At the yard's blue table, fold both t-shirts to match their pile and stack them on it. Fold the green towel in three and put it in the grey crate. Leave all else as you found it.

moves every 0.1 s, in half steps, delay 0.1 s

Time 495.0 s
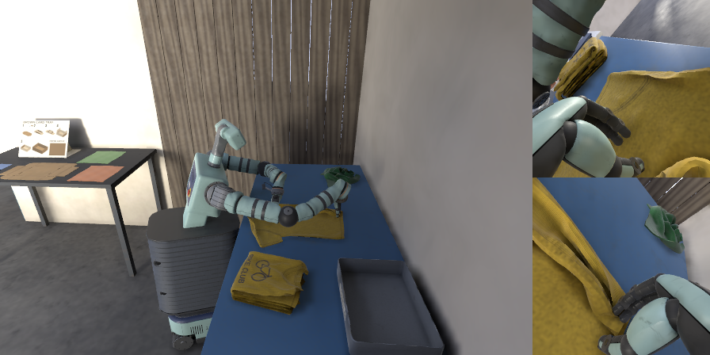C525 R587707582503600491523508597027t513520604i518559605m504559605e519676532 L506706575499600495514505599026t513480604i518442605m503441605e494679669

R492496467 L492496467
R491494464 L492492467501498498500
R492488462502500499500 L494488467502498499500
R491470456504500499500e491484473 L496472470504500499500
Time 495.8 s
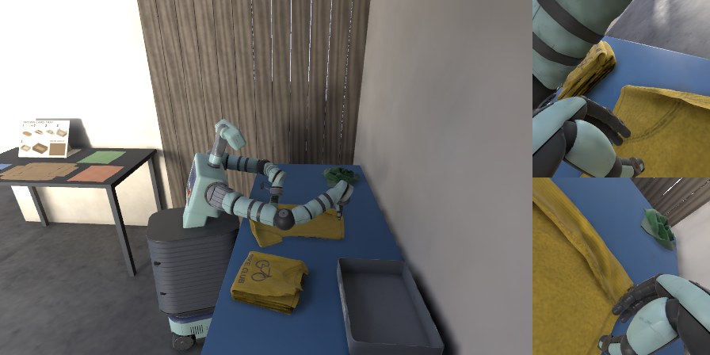C525 R585699565504600493523505597027t513520604i518559605m504559605e514672520 L504698561499600500514500599026t513480604i518442605m503441605e494670653

hold
hold
hold
L497494526t500497500i500503500m500502500
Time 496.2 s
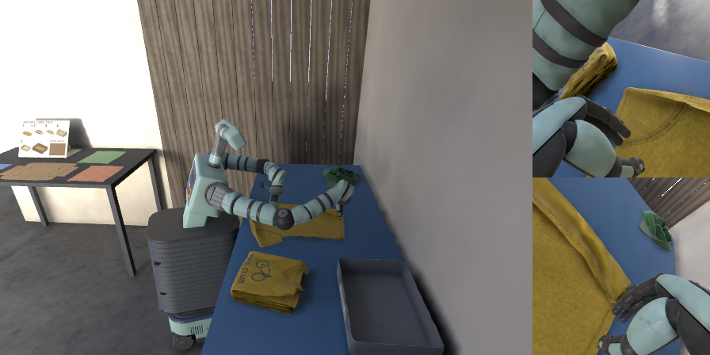C525 R585697563504600494523505597027t513520604i518559605m504559605e514671519 L504697560499600501514500599026t513480604i518442605m503441605e494668652

L496492553t500495500i500505500m500505500
L494490575i500505500
L495490588500502500500t500496500m500505500
L494492590t500492498i500506498m500502499
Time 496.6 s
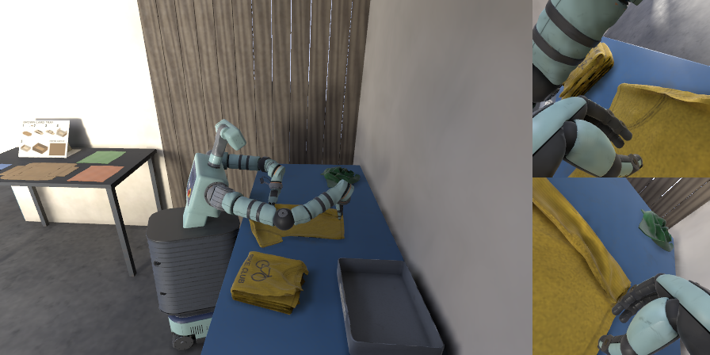C525 R585697563504600494523505597027t513520604i518559605m504559605e514671519 L504695573500600500514500599017t513476604i518446605m503445605e496669662

R498496501 L495494586t500499500i500501500m500501500
L497496580502502501500t500493498i500505499m500502499
L497498578t501486495i500510497m500505498
L500504575t500502501i500498501m500500501
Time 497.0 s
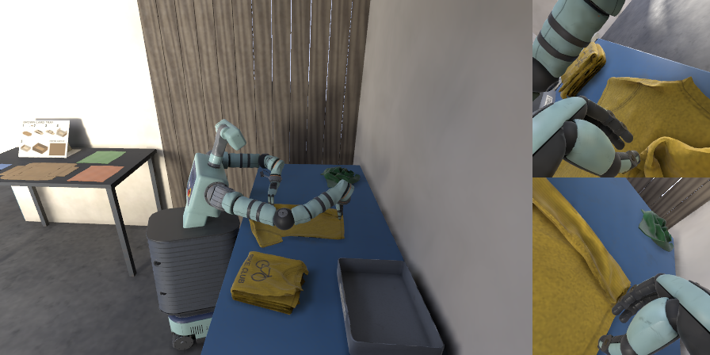C525 R585697563504600494523505597027t513520604i518559605m504559605e514671519 L504695591500600500515500599009t513470603i518450605m503448604e495671680

L501512571i500495501
L498522560i500493502
L499530543
L499532518
